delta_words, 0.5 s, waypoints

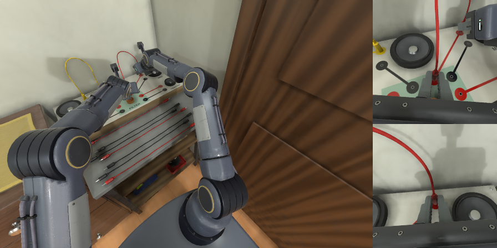R -263 468 777, -51 64 57, 75 1 66, 11. L -291 468 598, -21 64 74, 96 0 28, 11. Base. Camera 544, 0 77 63, 100 0 0

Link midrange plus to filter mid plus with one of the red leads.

R down 14 near 1 tipaway 0 close 11 L down 14 near 1 tipaway 0 close 11 B500500500
